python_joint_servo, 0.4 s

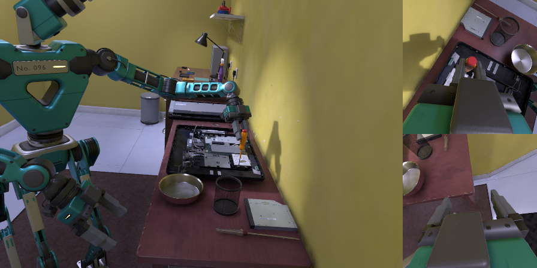R joints 83 30 -110 86 -111 20 -154, 582 -27 85, 48 57 -67, 72 -69 -6, 94. L joints 23 64 -2 68 92 -68 -49, 524 543 160, 64 -32 -70, -44 -90 0, 24. Torso joints 132. Camera 1057 -265 549, -63 68 -38, 71 70 8
right.servo_j([1.456, 0.524, -1.912, 1.495, -1.944, 0.350, -2.686])
right.gripper.move(0.094)
left.servo_j([0.398, 1.112, -0.033, 1.189, 1.601, -1.195, -0.852])
left.gripper.move(0.024)
torso.move(0.132)

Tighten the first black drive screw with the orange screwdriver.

right.servo_j([1.457, 0.525, -1.913, 1.495, -1.942, 0.349, -2.687])
left.servo_j([0.255, 1.169, -0.004, 1.391, 1.442, -1.025, -0.437])
left.gripper.move(0.000)
